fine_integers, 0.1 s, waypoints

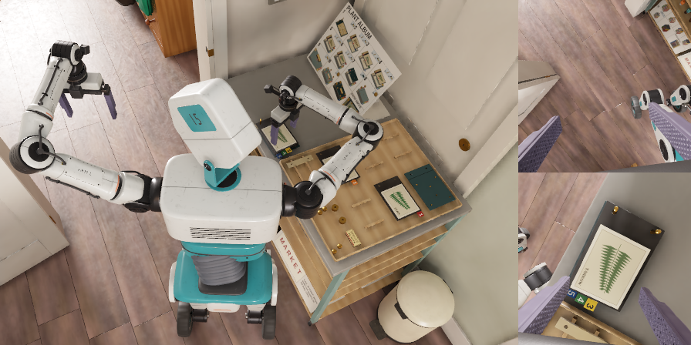R 460 -200 70, 1 0 -100, 75 -66 0, 102. L 324 433 313, 0 0 -100, 0 -100 0, 128. Base. Camera -583 -67 1476, 52 -3 -85, 2 -100 4
46043,-19970,6958,28628,12912,85,10195,32383,43269,31319,31407,-4,1,12800,0,0,0

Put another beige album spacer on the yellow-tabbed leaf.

42768,-22343,7034,25361,18545,-15,6501,32294,43362,31357,31413,-2,6,12800,30,-7,4
